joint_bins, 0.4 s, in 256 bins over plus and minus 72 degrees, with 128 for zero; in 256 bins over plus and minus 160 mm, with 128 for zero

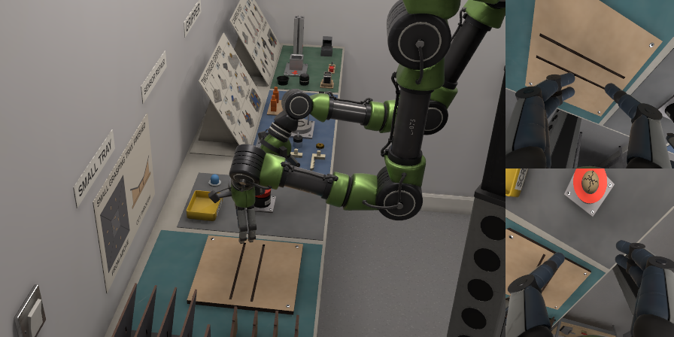R joints -40 14 87 19 -69 149, 469 138 132, -2 -5 -100, -36 -93 5, 76, tips 0 -47 145, 12 46 147, -12 46 147. L joints 29 -6 110 34 -89 114, 421 348 119, -5 4 -100, 75 -66 -7, 44, tips 0 31 145, 12 -30 146, -12 -30 146. Torso joints 792. Base. Camera -425 1450 1170, 51 -68 -53, -80 -60 0

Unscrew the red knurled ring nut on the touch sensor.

127 127 129 127 128 129 154 128 128 128 128 128 128 128 128 128 129 127 129 128 128 127 88 128 128 128 128 128 128 128 128 128 128 184 106 125
